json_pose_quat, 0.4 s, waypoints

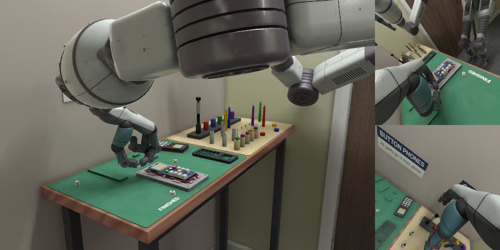R 711 -82 1058, 0 0 -100, 100 0 0, 119, tips 21 -14 152, 30 130 154, 6 130 155. L 724 316 848, 2 -1 -100, 40 92 0, 0, tips 24 -45 134, 27 -69 136, 9 -55 79. Camera 254 901 1146, 47 -84 -25, -87 -49 -1
{"right": {"position": [0.711, -0.082, 1.058], "rotation": [0.000, 0.707, 0.707, 0.000], "gripper": 0.119, "thumb": [0.021, -0.014, 0.152], "index": [0.030, 0.130, 0.154], "middle": [0.006, 0.130, 0.155]}, "left": {"position": [0.724, 0.316, 0.848], "rotation": [0.009, 0.202, 0.979, -0.001], "gripper": 0.000, "thumb": [0.024, -0.045, 0.134], "index": [0.027, -0.069, 0.136], "middle": [0.009, -0.055, 0.079]}}

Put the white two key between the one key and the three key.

{"left": {"position": [0.689, 0.282, 0.844], "rotation": [0.000, 0.486, 0.874, 0.000], "thumb": [0.025, -0.050, 0.131], "index": [0.028, -0.065, 0.133]}}
